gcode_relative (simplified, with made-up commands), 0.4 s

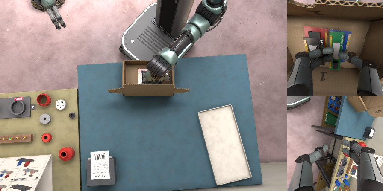R 471 -195 1033, 26 55 -79, 33 72 61, 36, tips 0 -27 146, 12 26 146, -12 25 146. L 369 250 882, 2 -1 -100, -65 76 -2, 9, tips 0 16 130, 12 -11 131, -12 -11 131. Base. Camera 604 388 2161, -11 -10 -99, -66 75 0

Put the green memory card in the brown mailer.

T1 G91 G1 X0.0 Y0.0 Z0.0 A0.0 B0.0 C0.0 S35.9
T2 G91 G1 X-1.9 Y2.0 Z-2.1 A0.0 B0.0 C0.0 S0.0
